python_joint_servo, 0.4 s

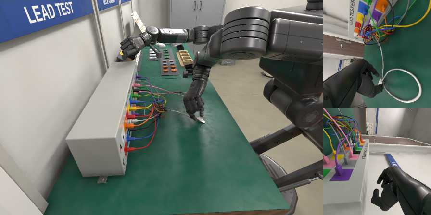R joints 79 37 -65 64 137 -35 -120, 731 -150 184, 83 31 -47, -13 92 38, 6, tips 17 32 106, 18 62 108, 6 43 74, -10 40 66, -21 39 59. L joints 107 3 -120 99 84 -106 121, 414 91 24, -30 42 -86, -79 -61 -3, 12, tips 15 -27 124, 15 -66 126, 6 -44 74, -10 -40 66, -22 -39 59. Torso joints 222. Base. Camera 572 622 431, -2 -83 -56, -100 4 -2
right.servo_j([1.379, 0.650, -1.139, 1.113, 2.387, -0.605, -2.096])
right.gripper.move(0.006)
right.move_thumb(0.017, 0.032, 0.106)
right.move_index(0.018, 0.062, 0.108)
right.move_middle(0.006, 0.043, 0.074)
right.move_ring(-0.010, 0.040, 0.066)
right.move_little(-0.021, 0.039, 0.059)
left.servo_j([1.865, 0.045, -2.087, 1.726, 1.462, -1.854, 2.111])
left.gripper.move(0.012)
left.move_thumb(0.015, -0.027, 0.124)
left.move_index(0.015, -0.066, 0.126)
left.move_middle(0.006, -0.044, 0.074)
left.move_ring(-0.010, -0.040, 0.066)
left.move_little(-0.022, -0.039, 0.059)
torso.move(0.222)
base.move(0.000, 0.000, 0.000)

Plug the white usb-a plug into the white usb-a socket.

right.move_thumb(0.017, 0.031, 0.107)
right.move_middle(0.006, 0.043, 0.073)
left.servo_j([1.843, 0.027, -2.100, 1.704, 1.457, -1.857, 2.109])
left.move_little(-0.021, -0.038, 0.059)
